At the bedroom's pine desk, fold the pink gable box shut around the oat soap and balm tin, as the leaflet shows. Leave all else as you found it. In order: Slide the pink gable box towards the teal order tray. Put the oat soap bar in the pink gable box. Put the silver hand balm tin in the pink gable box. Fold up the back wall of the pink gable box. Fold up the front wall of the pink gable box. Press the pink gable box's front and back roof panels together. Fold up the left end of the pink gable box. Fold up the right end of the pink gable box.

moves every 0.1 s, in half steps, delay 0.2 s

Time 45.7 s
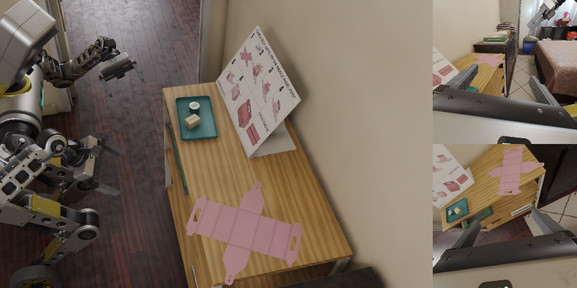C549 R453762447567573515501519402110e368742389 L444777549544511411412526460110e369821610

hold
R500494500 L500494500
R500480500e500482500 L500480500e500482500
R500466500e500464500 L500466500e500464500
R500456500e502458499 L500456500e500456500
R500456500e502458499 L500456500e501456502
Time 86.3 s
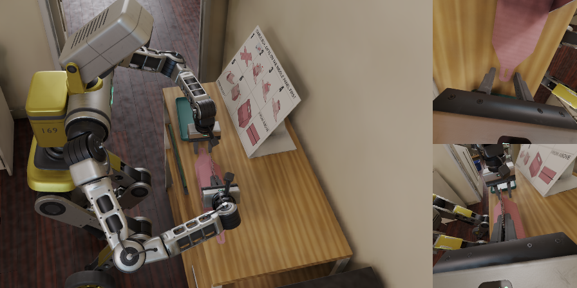C549 R520802475484541590598499517004e463787398 L511827523500600500402500482040e481781588

hold
L500502500500500500497
hold
L500502500500500500497
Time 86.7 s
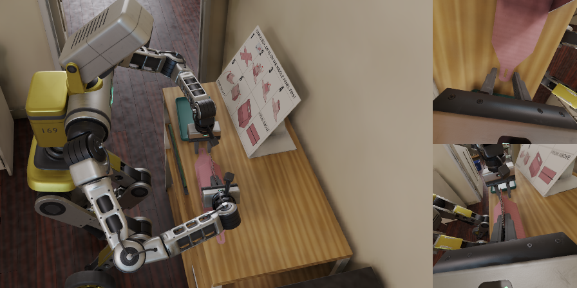C549 R520802475484541590598499517004e463787398 L511827523500600500402500482034e481781588

hold
L502502500500500500497
hold
L502502500500500500497
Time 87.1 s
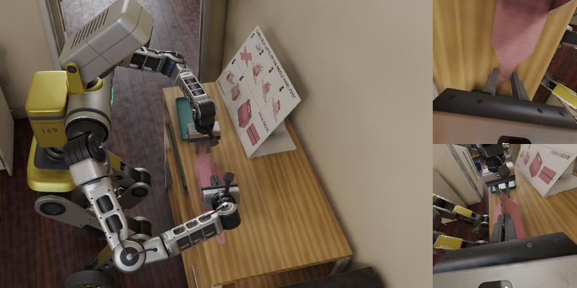C549 R520802475484541590598499517004e463787398 L511827523500600500402500482028e481781588

hold
L500494498
L502478496
L502458492e516474495
L503446486500500500500e526452493
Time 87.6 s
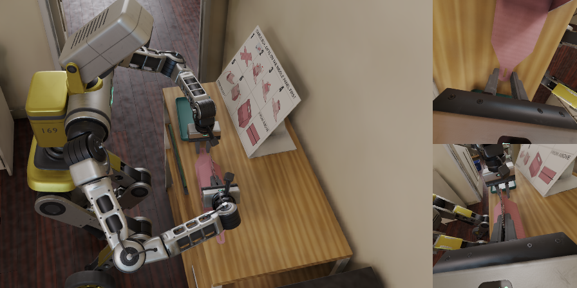C549 R520802475484541590598499517004e463787398 L511827523500600500402500482026e481781588

L505442478504500500500e533434484
L507444470506500502500e535428470
L506450464508500502500e532426460
L508456458508500502500e528432451
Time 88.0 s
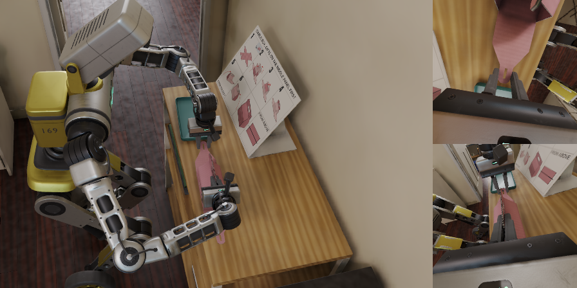C549 R520802475484541590598499517004e463787398 L512816521500600502402500483026e486772586

L508462454508500502500e521452441
L510468449508500502500e515456439
L510476451508500502500e511454439
L508484458506500500500
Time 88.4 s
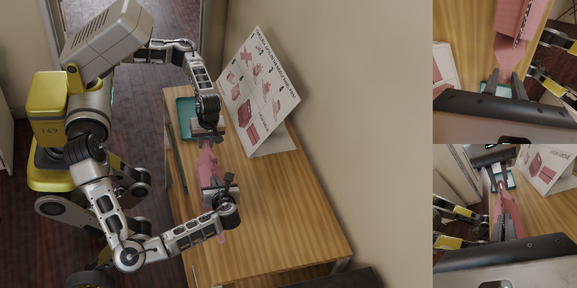C549 R520802475484541590598499517004e463787398 L513806512498600508402500483026e492758575

L507492470504500500500
L503498486
hold
hold
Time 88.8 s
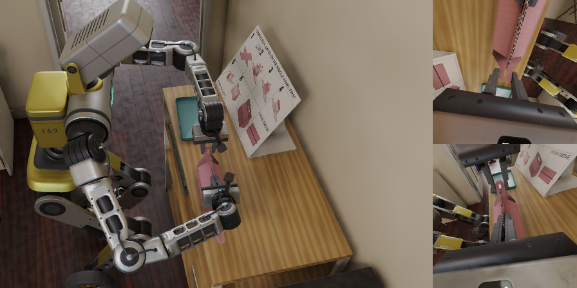C549 R520802475484541590598500517004e463787398 L515802503497599513402500483026e494751564

R496504498
R494502498 L502500498
L502500490502500500500
R498504500 L503500482
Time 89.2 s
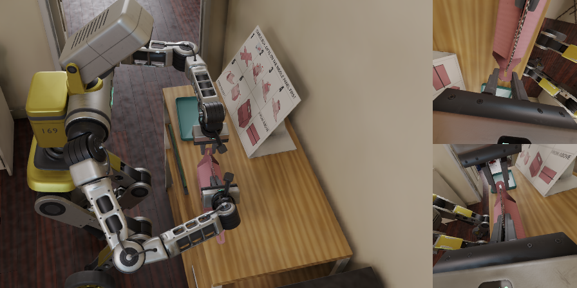C549 R520802475484541590598499517004e463787398 L515802502497599513402500483026e494751563

L505500476502500500500
L505500476502500500500
L503500484
hold
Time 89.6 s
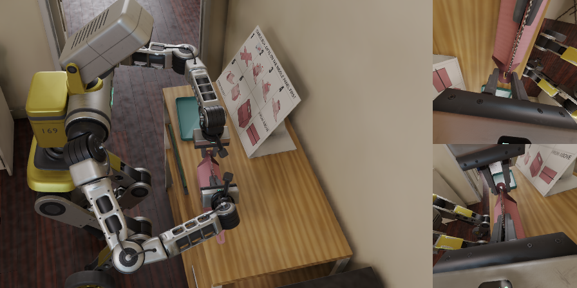C549 R520802475484542590598499517004e462787398 L516801498497599515402500483026e494750559

R498502500
L500502502
R500502500
R500502500
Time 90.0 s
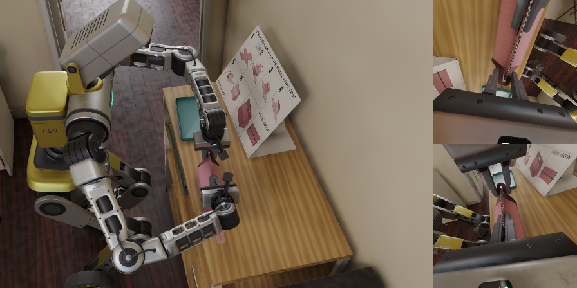C549 R519802475484542590598500517004e462787398 L516801497497599515402500483025e493750556

hold
hold
R500504500 L500500502
R502506500 L500500504
hold
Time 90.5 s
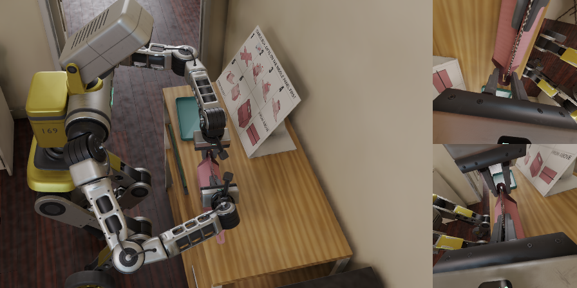C549 R519802475484542590598500517004e462787398 L516801497497599515402500483025e493750557

hold
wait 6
R500506500 L502502498
R500508500 L502502494
L502502490
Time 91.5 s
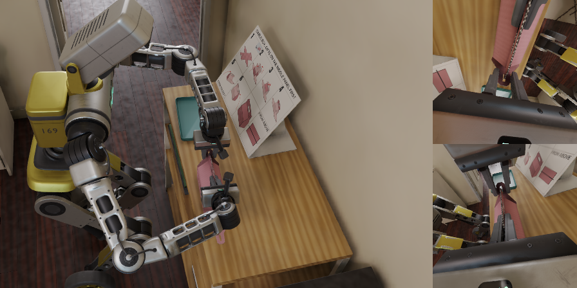C549 R520802475484542590598499517004e462787398 L516801497497599515402500483025e493750557

L503502488
L503502486
L503502488
L502500490
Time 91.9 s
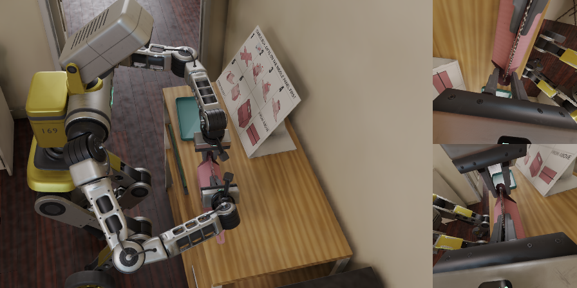C549 R520802475484542590598499517003e462787398 L516801495497599515402500483025e493750555

L502500492
R500504500
R500502500 L500502502
hold
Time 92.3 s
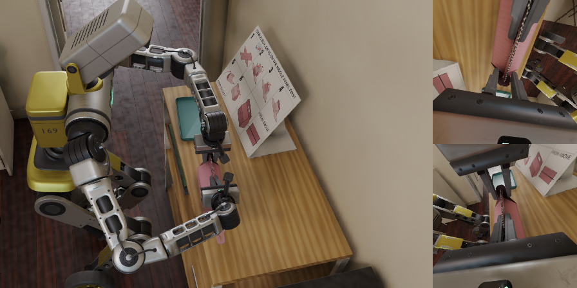C549 R520802475484542590598499517004e462787398 L517801493497599515402500482025e493750552

hold
hold
R500502500498500500540 L500502500500500500518
R500502500498500500540
R500500500500498500534
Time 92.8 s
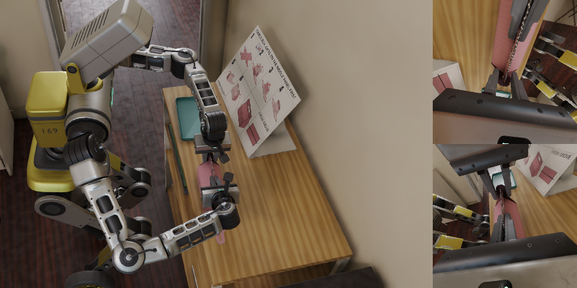C549 R520802475484542590598500517004e462787398 L517801494497599515402500483025e493750553

hold
R502500494496500500500
R503500482488502499500
R506500468480500497500 L502498500496500500500
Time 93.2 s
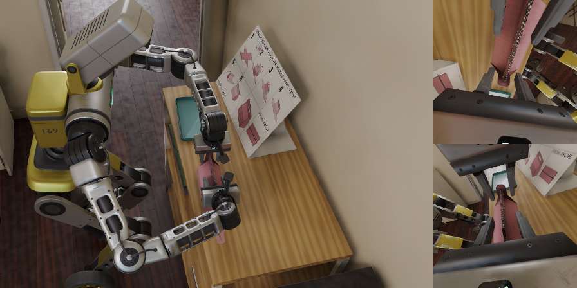C549 R520802475484543589598500518046e463787398 L517802494497599515402500483043e493750553

R508502454470500495500 L500498500490500498500
R509504443466500494500 L500500502480500497500
R509502441464500494500 L500500502470500495500
R511504443464500494500 L500498502464500494500
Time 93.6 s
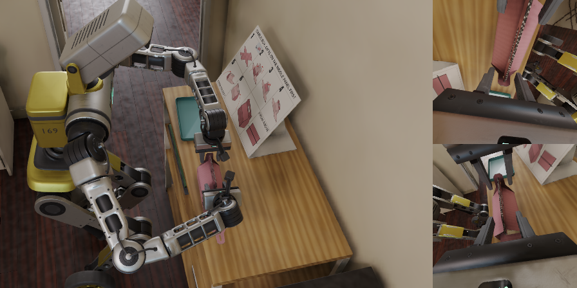C549 R521802467486558580598500517046e464782395 L517801493498600510402500483043e493750555

R509506443464500494500 L498498502464500494500
R509510445464500494500 L500498500464500494500
R510514447464500494500 L500498500464500494500
R508520452464500494500 L500498500464500494500
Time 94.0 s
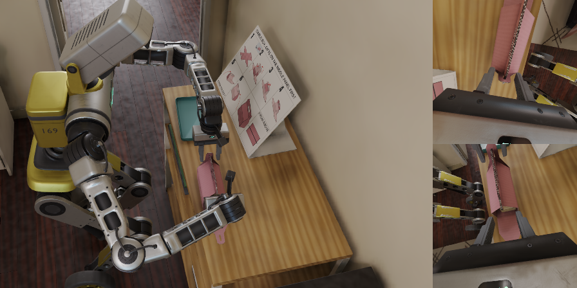C549 R523804454489579561598500518046e465775392 L516801494503598483402500483043e493755570

R508524456464500494500 L500498500464500494500
R508532460464500494500 L500498500464500494500
R506540466462500494500 L500498500464500494500
R507546470464500494500 L500498498464500496500
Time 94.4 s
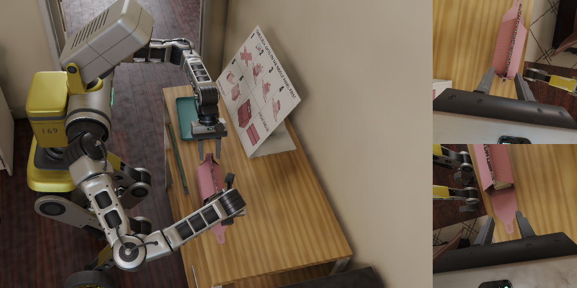C549 R526808444494593537598500517046e466772391 L517800494508590456402500483043e489763583

R505548472464500494500 L500498498468500496500
R503550476468500494500 L502498500474500495500
R503548482476500495500 L500498500482500497500
R501542488484500497500 L500498498490500498500
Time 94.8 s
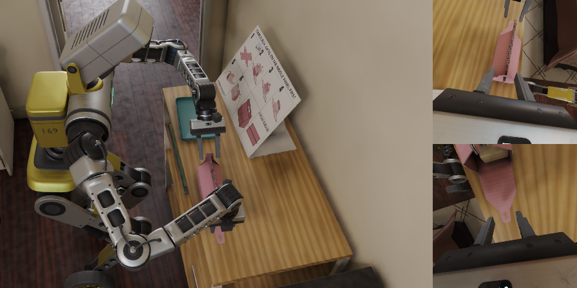C549 R527818437498599510598500518046e467772393 L517800494512575435402500482043e483772594

R502532494 L500500500
R500520500
R500510500
hold
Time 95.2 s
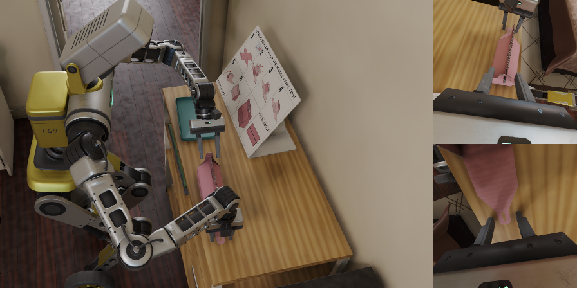C549 R527827435500600500598500517046e468774394 L517800494513571430402500482043e480775596

hold
R500502500500500500497 L500500498500500500497
hold
L500500500500500500497
R500502500500500500497
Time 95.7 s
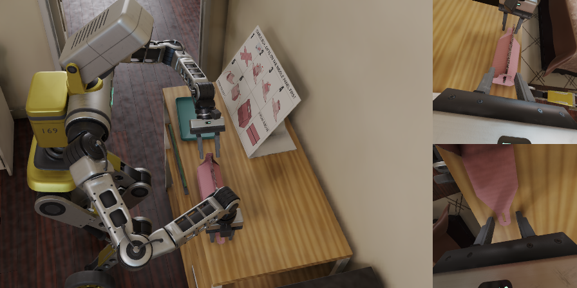C549 R527827435500600500598500517046e468775394 L517800494513571430402500482040e480775596

L500500500500500500497
R500502500500500500497
L500500500500500500497
R500502500500500500497
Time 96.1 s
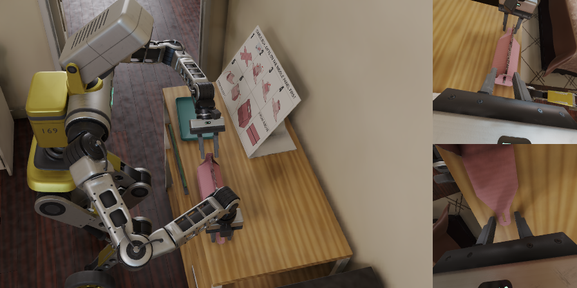C549 R527827435500600500598500517040e468775394 L517800494513571430402500482034e480775596

L502502500500500500497
R500502500500500500497
L500500500500500500497
R500502500500500500497
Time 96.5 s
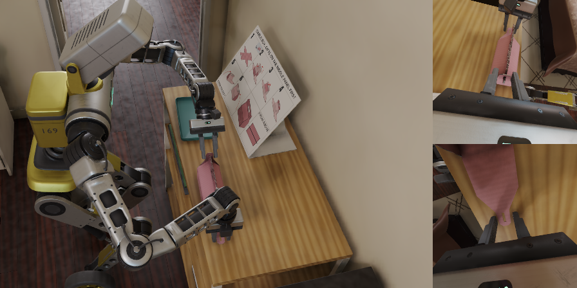C549 R527827435500600500598500518035e468775394 L517800494513570430402500482028e480775596

L500500500500500500497
R500502500500500500497
hold
R500502500500500500497
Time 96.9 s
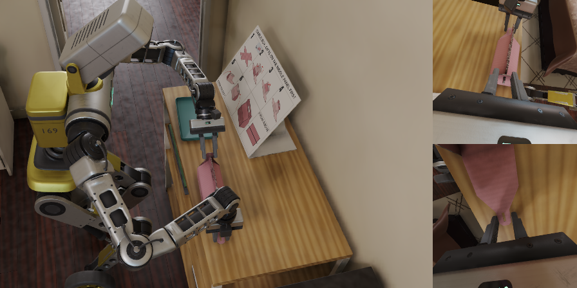C549 R527827435500600500598500518029e468775394 L517800494513570430402500482026e480775596

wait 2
R500494500
R500476502500502500500 L500502500
R498458506
R499446514
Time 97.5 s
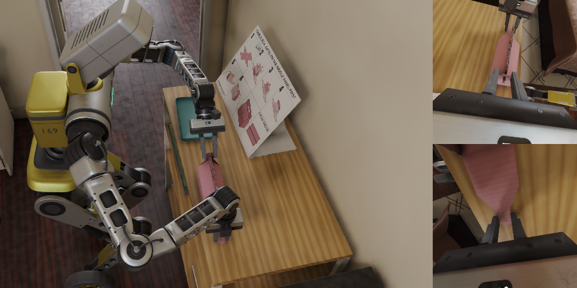C549 R527827435500600500598500518026e468775394 L517800494513570430402500482026e480775596

R497442522496500500500
R495444530494500498500
R494450536492500498500e529482515
R494456540492500498500e535470516 L500502498
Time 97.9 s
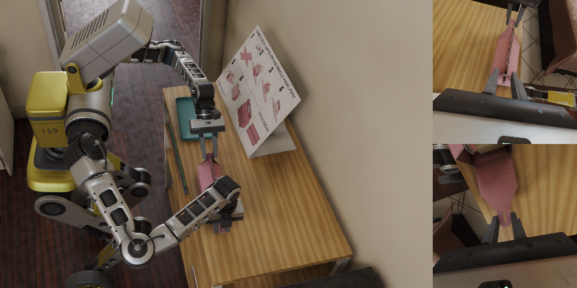C549 R527816437500600498599500517026e470772395 L517800494513570430402500482026e480775597

R494462546492500498500e537466518
R492468550492500500500e539466522
R492476550492500500500e537470524
R492486542494500498500e531476525
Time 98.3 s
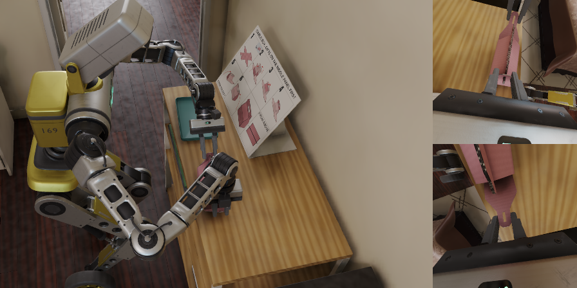C549 R525805446502600492599500517026e477767398 L517800494513570430402500482026e480775596

R495494528496500498500e521480517
R499498514e508482504
hold
hold
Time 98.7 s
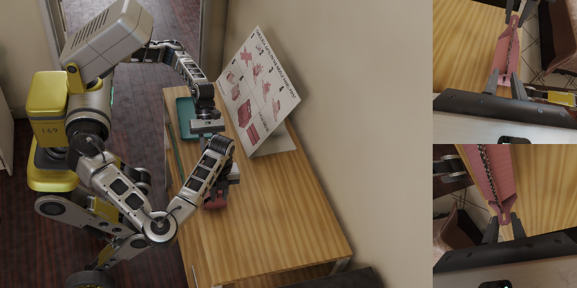C549 R524802455503599486599500517026e484761403 L517800494513570430402500482026e480775596

hold
R498500510
R497500520498500500500e515492515
R495500526496500500500e519484519
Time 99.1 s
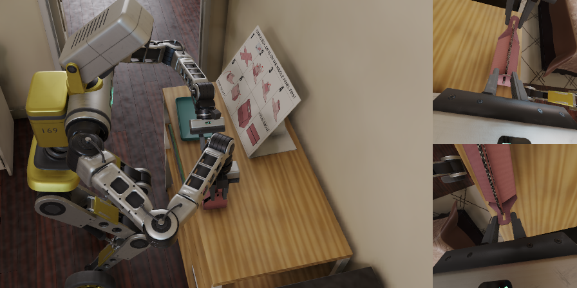C549 R523801456503599487599500517026e484760403 L517800494513570430402500482026e480775596

R497500524e517482517
R497500518e510482510
Re504482502
R500502502
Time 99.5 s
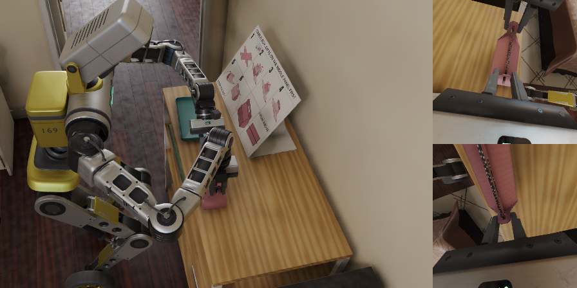C549 R523801461502599485599500517026e488757406 L517800494513570430402500482026e480775596

hold
hold
R500502500500500500534 L500502500500502500534
hold
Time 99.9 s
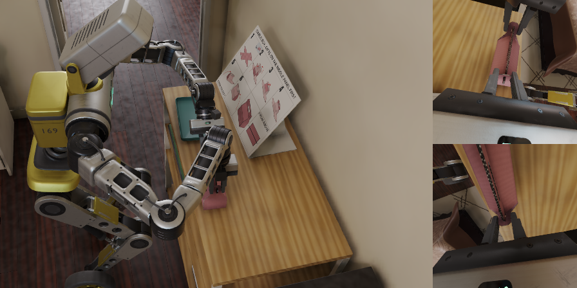C549 R522801462503599485599500516026e488755406 L517800494513570430402500482026e480775596

hold
hold
R502494494504500500500 L498492508502500500500
R501484484510500502500 L493480524506500502500
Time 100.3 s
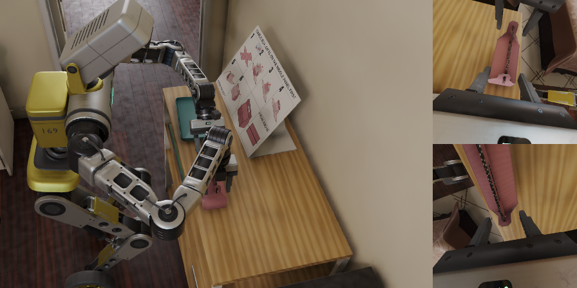C549 R522801462503599485599500516060e488755406 L517800494512570430401500483060e480775596

R499472472520500503500 L482466547510500502500
R496466458530500505500 L465460570514500503500
R489466446534500506500 L454462578516500503500
R481470441536500506500 L450470574516500503500
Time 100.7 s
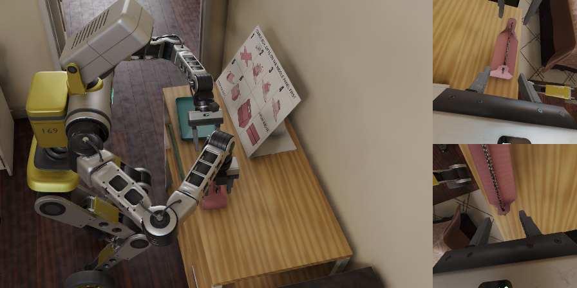C549 R522797457501600496599500517060e484754402 L514795501511574434401500483060e479772600

R477474443534500506500 L457480560514500503500
R479478447532500504500 L470488539508502502500
R484484457526500505500 L483494521504502502500
R489488471516500503500
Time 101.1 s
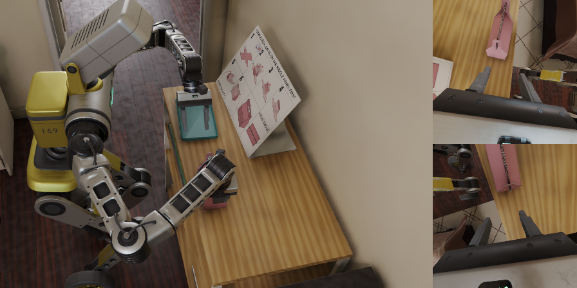C549 R518790443496597526599500516060e464752386 L503789517510581443401500483060e472764613

R493494484508500502500
hold
hold
hold
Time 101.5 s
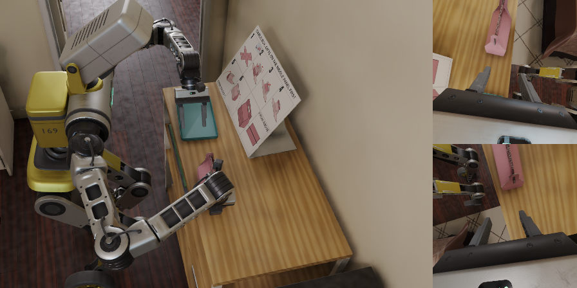C549 R516788439495594534599499517060e459751384 L502788517509582443401500483060e472764613

hold
hold
hold
hold
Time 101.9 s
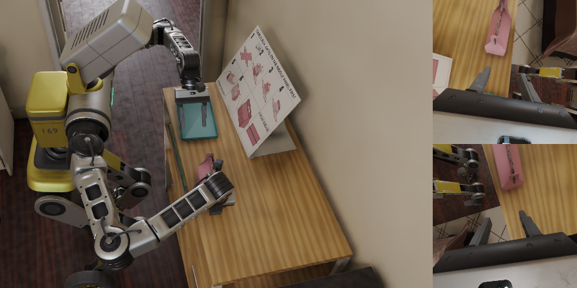C549 R516788439495594534599500516060e459751384 L502788517509582443401500483060e472764613

hold
hold
hold
hold
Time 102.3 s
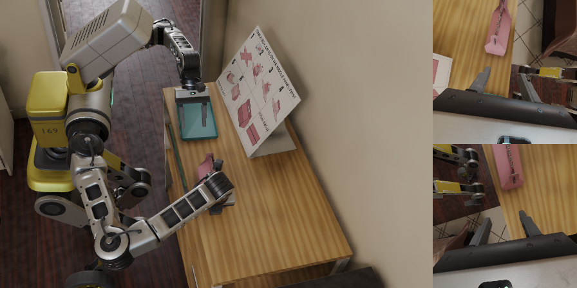C549 R516788439495594534599500516060e459751384 L502788517509582443401500483060e472764613

done
